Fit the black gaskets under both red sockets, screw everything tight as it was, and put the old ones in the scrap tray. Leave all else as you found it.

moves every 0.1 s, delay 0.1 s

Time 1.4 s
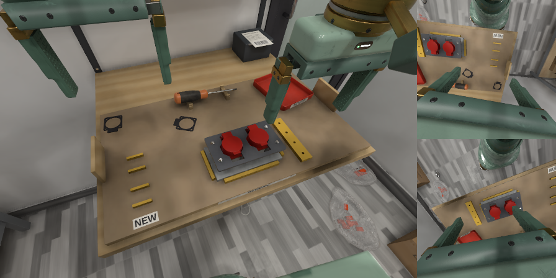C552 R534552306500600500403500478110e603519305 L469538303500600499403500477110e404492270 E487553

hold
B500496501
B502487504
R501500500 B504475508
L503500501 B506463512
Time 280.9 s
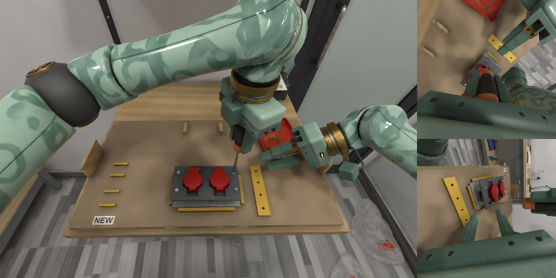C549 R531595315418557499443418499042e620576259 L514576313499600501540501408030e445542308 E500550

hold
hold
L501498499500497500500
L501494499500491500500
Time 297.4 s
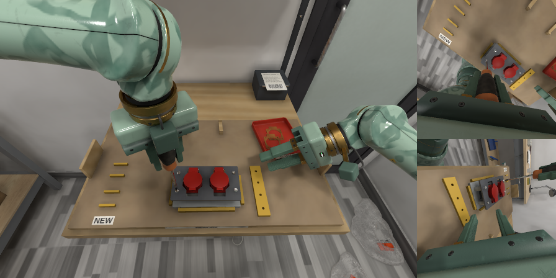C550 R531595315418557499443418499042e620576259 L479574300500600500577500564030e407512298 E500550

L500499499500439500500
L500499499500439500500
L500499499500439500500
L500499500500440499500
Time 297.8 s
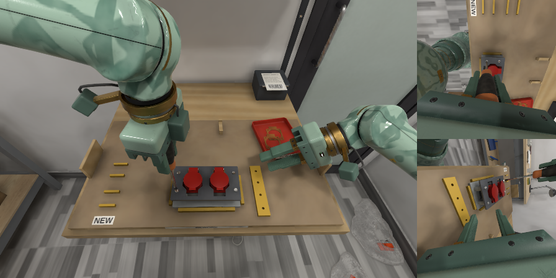C549 R531595315418557499443418499042e620576259 L479574300500600499509501600030e408504295 E500550

L500499500501440499500
L500499499500439500500
L500499499500439500500
L500499499500440500500
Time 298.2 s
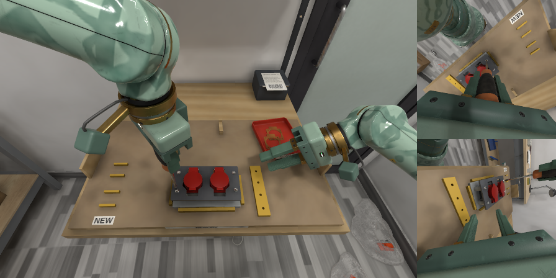C549 R531595315418557499443418499042e620576259 L479574300500600500428500569030e412493290 E500550

L500500499500440500500
L500501500500439499500e509487492
L500502500501443500500e502498499
L499505500500464500500e498506505
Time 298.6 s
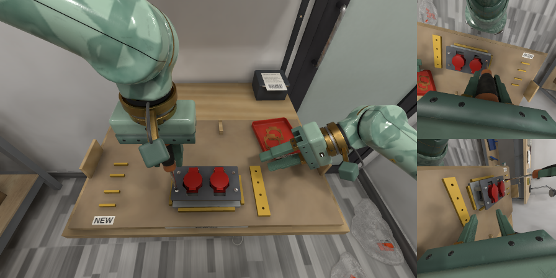C549 R531595315418557499443418499042e619576259 L479575300500600500401500487030e417484285 E500550

L499506499500490500500e496509507
L500504499500521500500
L500504499500545500500
L500504500499558500500
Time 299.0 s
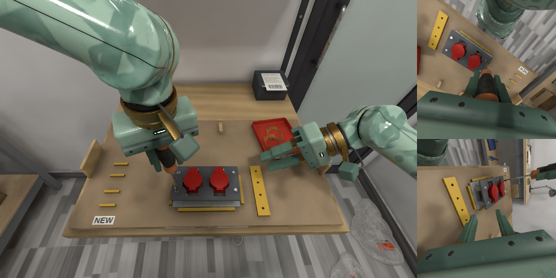C549 R531596315418557499443418499042e619577259 L479576300500600501403500477030e414490289 E500550

L499504500499561500500
L499504499499562500500
L500504499499563500500
L500504500499563500500
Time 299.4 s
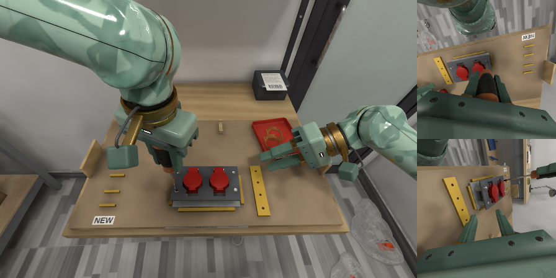C549 R531596315418557499443418499042e620577259 L479576300500600500420500559030e409501294 E500550

L500504500499562500500
L499504499499562500500
L499504499500563500500
L499504499499563500500
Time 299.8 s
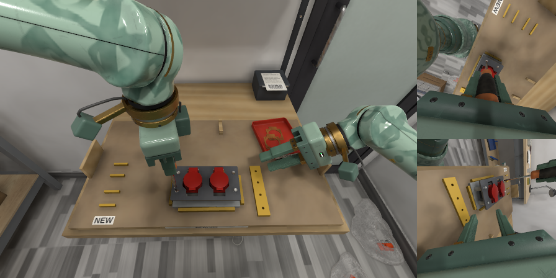C549 R531596315418557499443418499042e620577259 L479576300499600500485500599030e408508297 E500550

L500504500499562500500
L500504500499562500500
L500504499499563500500
L499504499499562500500
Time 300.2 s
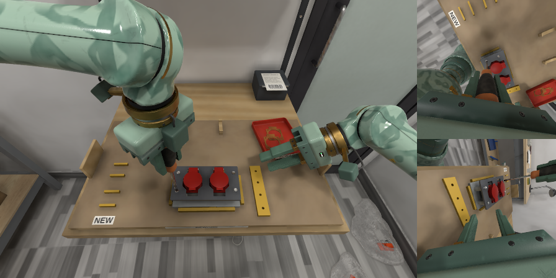C549 R531596315418557499443418499042e620577259 L479576300499600500568501574030e407518300 E500550

L499504500499562500500
L499503500499563500500
L500503500500563500500
L500503499500562500500
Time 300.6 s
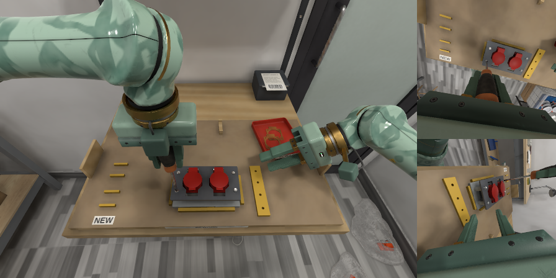C549 R531596315418557499443418499042e619577259 L479576300499600500600501493030e407528302 E500550

L500503500500562500500e504531503
L500503500499563500500
L500503500499559499500e503523500
L500503500500537499500
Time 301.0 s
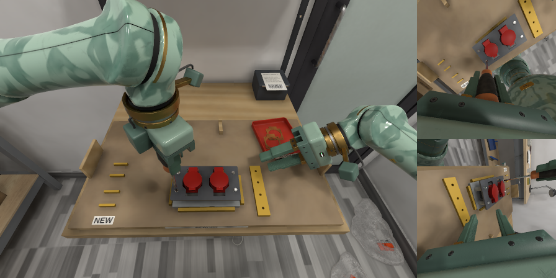C549 R531595315418557499443418499042e620576259 L479575300499600500548501412030e409539303 E500550

L500503499500515499500
L500503500
hold
L500502500
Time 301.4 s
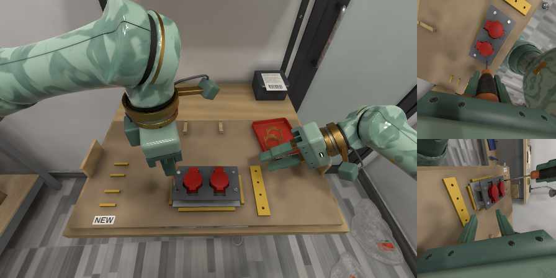C549 R531596315418557499443418499042e620577259 L479576300499600501528501404030e409541303 E500550

L500498499500497500500
L500494499500490500500
L500494500500476500500
L500497500500461499500
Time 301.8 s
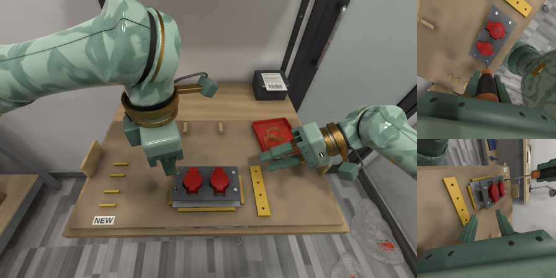C550 R531596315418557499443418499042e620577259 L479575300499600500538500408030e409537303 E500550

L500499500500449499500
L500499500501442500500
L500499499501440500500
L500499499500439500500
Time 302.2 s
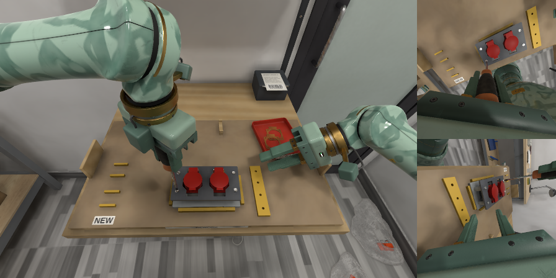C550 R531596315418557499443418499042e620577259 L479574300499600500586500450030e407529302 E500550

L499499499500439499500e499478495
L499499500500439499500
L500499500500439500500
L500498500500439500500
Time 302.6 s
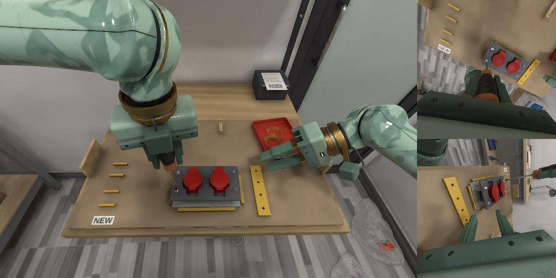C549 R531595314418557499443418499042e620576259 L479574300500600500593500536030e406518300 E500550

L500499499500439500500
L500499499500439500500
L500499499500439500500
L500499499500440500500
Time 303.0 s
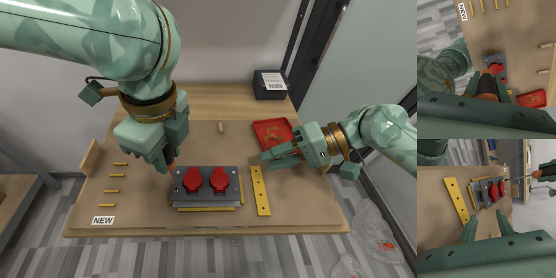C549 R531595314418557499443418499042e620576259 L479574300500600499520501598030e408504295 E500550

L500500499500439500500
L500499500501439500500
L500499500501439500500
L500499499500439499500
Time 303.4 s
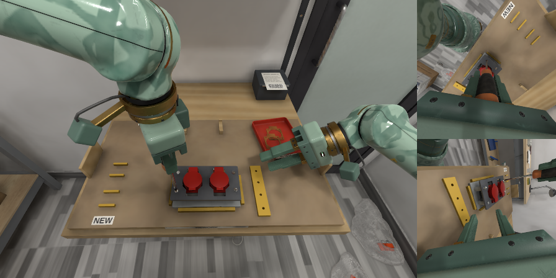C549 R531595314418557499443418499042e620576259 L479574300500600500436500577030e412493290 E500550

L500499499500439499500
L499499500500439500500
L499501500500440500500e512482490
L500503499500444500500
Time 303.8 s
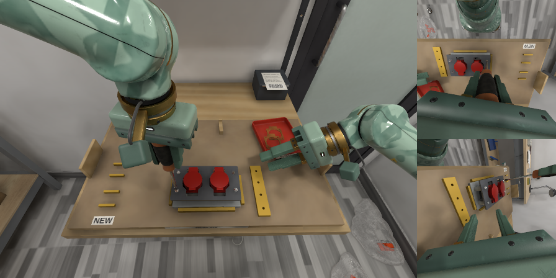C549 R531595314418557499443418499042e620576259 L479574300500600500400500509030e416485286 E500550

L500505499501464500500
L500506499501490500500
L500504499500521500500
L499504500499545500500
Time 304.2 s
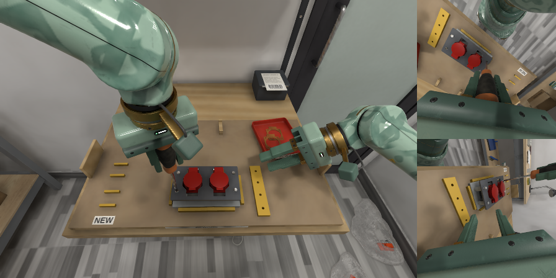C549 R531596315418557499443418499042e619577259 L479576300500600501409500458030e420482284 E500550

L499504500499557500500
L499504500499562500500
L500504500499563500500
L500504500499562500500
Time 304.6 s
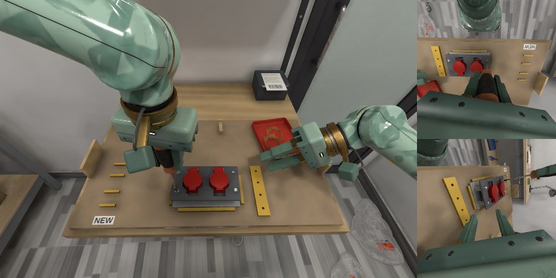C549 R531596315418557499443418499042e620577259 L479576300500600500409500540030e412494291 E500550

L500504499499562500500
L499504499499563500500
L499504499499563500500
L499504500499562500500
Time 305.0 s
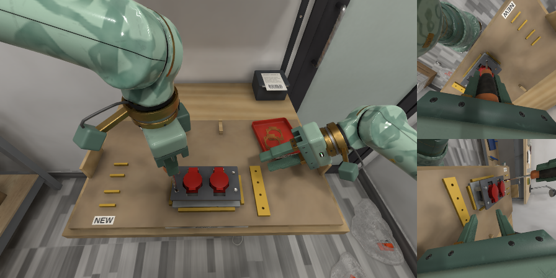C549 R531596315418557499443418499042e620577259 L479576300500600500464500593030e409502295 E500550

L499504500499562500500
L499504500499563500500
L500503499499563500500
L500503499499562500500
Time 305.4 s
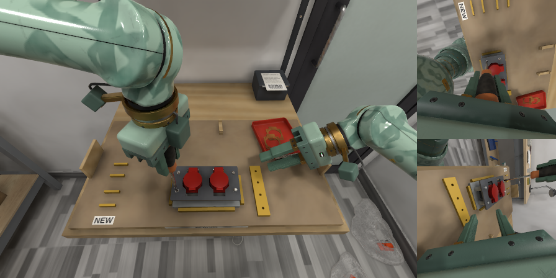C549 R531596315418557499443418499042e620577259 L479576300499600500559501581030e407515299 E500550

L499503500499562500500
L499503500499563500500
L499503500499563500500
L499503500499562500500
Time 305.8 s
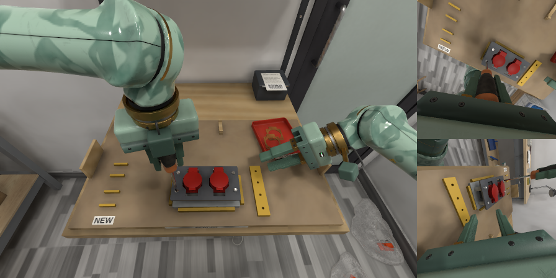C549 R531596315418557499443418499042e619577259 L479576300499600500599501516030e407522301 E500550

L499503500499562500500
L500503499499562500500
L500503499499563500500e504532503
L500503500499559499500
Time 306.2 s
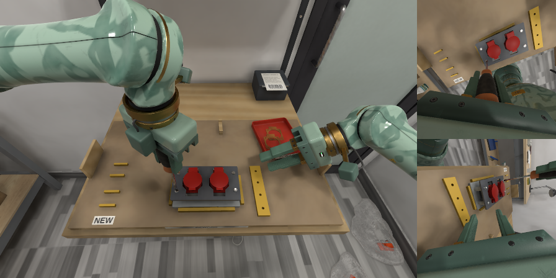C549 R531596315418557499443418499042e620576259 L479576300498600501567501425030e409535303 E500550

L499503500499538499500
hold
hold
hold
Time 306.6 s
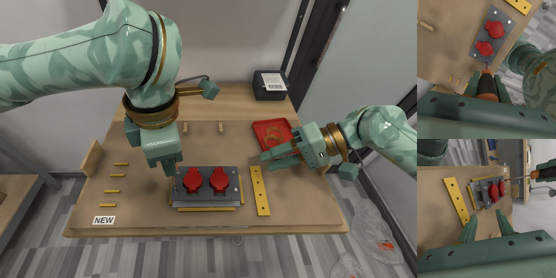C549 R531596315418557499443418499042e620577259 L479576300499600501528501404030e409539303 E500550

L500498500500497499500
L500494500500491499500
L500494500500476500500
L500497500500461500500
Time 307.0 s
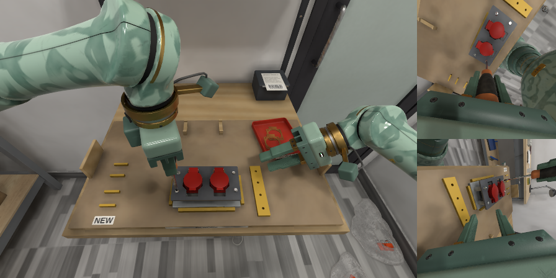C550 R531596315418557499443418499042e620577259 L479575300500600500538500408030e409536303 E500550

L499498500500449500500
L499499500500443499500e495477496
L500499500501439500500
L500499499500439500500
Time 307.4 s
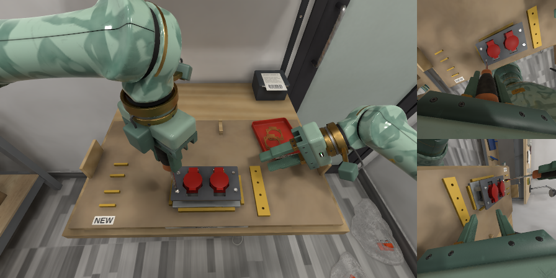C549 R531596315418557499443418499042e620577259 L479575300500600500592500460030e407525302 E500550

L500499499500440500500e497478495
L499499499501440500500
L499499500501439500500
L500499500500439499500
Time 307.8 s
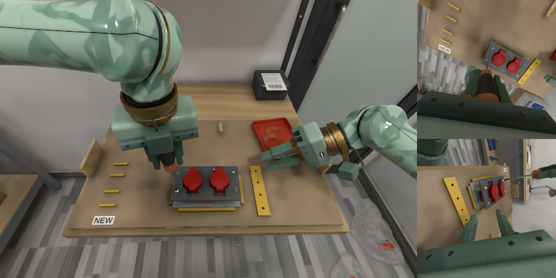C549 R531595315418557499443418499042e620576259 L479574300499600499594501535030e407518300 E500550

L500499499500439499500
L500499499500439500500
L500499499500440500500
L500499500500440500500
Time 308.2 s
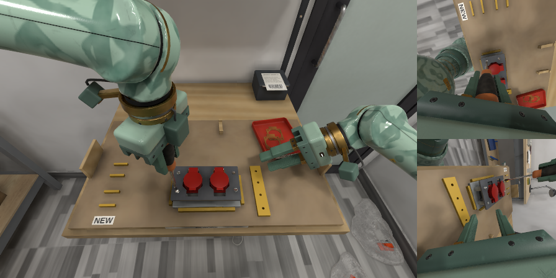C549 R531595315418557499443418499042e620576259 L479574300500600500530500595030e407507296 E500550

L500499500500440500500
L500499499500439499500
L500499499500439499500
L500499499500439500500
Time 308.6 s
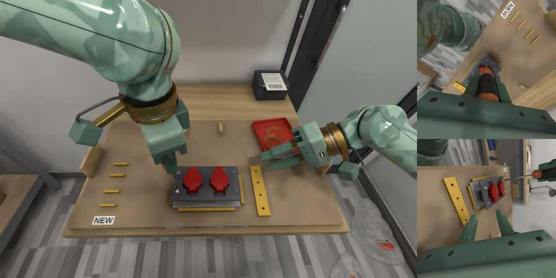C549 R531595315418557499443418499042e620576259 L479574300501600500445501583030e410496292 E500550

L500499500500439500500
L500500500500439500500
L499501500500440500500e511484490
L500502499501444500500e506493496
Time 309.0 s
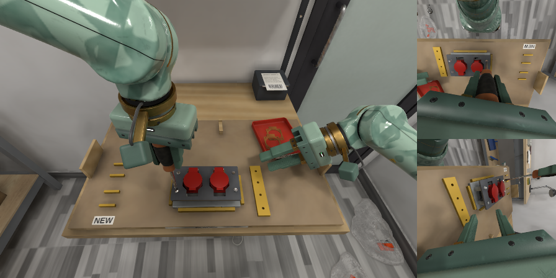C549 R531595315418557499443418499042e620576259 L479575300500600500400500509030e416486286 E500550

L500505499501464500500
L500506499500490500500
L500504500500521500500
L500504500500545500500
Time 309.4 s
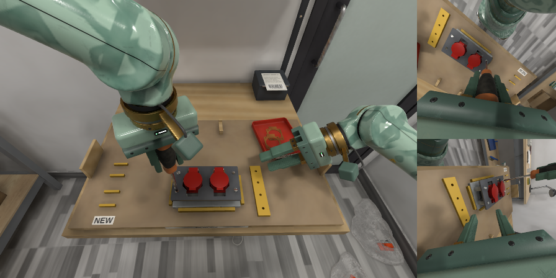C549 R531595315418557499443418499042e620576259 L479576300500600501409500458030e418484285 E500550

L499504500499558500500
L499504500499561500500
L499504500499562500500
L500504499499563500500
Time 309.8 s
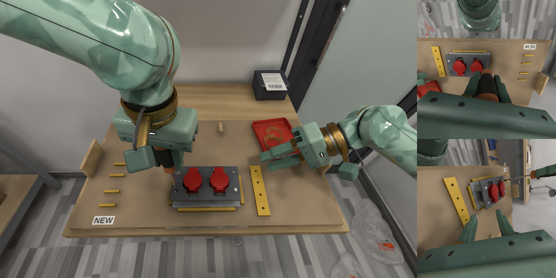C549 R531595315418557499443418499042e620577259 L479576300500600500408500540030e411496292 E500550

L500504499499563500500
L499504499499563500500
L499504500499562500500
L499504500499562500500
